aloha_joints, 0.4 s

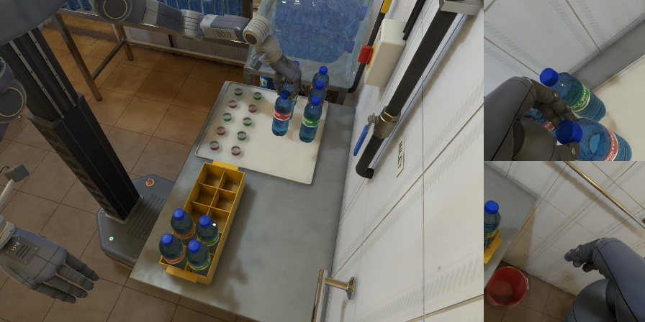R joints 88 63 -50 109 69 -97 2, 400 -430 358, 0 0 -100, 100 0 0, 96, tips 15 -12 123, 21 106 124, 4 106 125, -13 107 122, -28 104 102. L joints 55 56 -63 81 39 -71 18, 596 344 209, -1 0 -100, -99 -11 1, 20, tips 14 -29 124, 24 -65 126, 5 -64 125, -10 -40 61, -21 -39 55. Torso joints 730. Base. Camera 790 -457 995, -23 51 -83, 92 40 -1
[0.965, 0.969, -1.108, 1.415, 0.681, -1.235, 0.313, 0.21, 0.014, -0.029, 0.124, 0.024, -0.065, 0.126, 0.005, -0.064, 0.125, -0.010, -0.040, 0.061, -0.021, -0.039, 0.055, 1.541, 1.105, -0.867, 1.895, 1.205, -1.688, 0.032, 1.00, 0.015, -0.012, 0.123, 0.021, 0.106, 0.124, 0.004, 0.106, 0.125, -0.013, 0.107, 0.122, -0.028, 0.104, 0.102, 0.730, 0.000, 0.000, 0.000]

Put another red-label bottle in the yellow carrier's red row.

[0.948, 1.075, -1.059, 1.468, 0.758, -1.348, 0.342, 0.06, 0.019, -0.059, 0.112, 0.021, -0.047, 0.119, 0.006, -0.050, 0.119, -0.010, -0.041, 0.057, -0.021, -0.040, 0.053, 1.543, 1.106, -0.865, 1.896, 1.208, -1.690, 0.031, 1.00, 0.015, -0.012, 0.123, 0.021, 0.106, 0.124, 0.004, 0.106, 0.125, -0.013, 0.107, 0.122, -0.028, 0.104, 0.102, 0.729, 0.000, 0.000, 0.000]
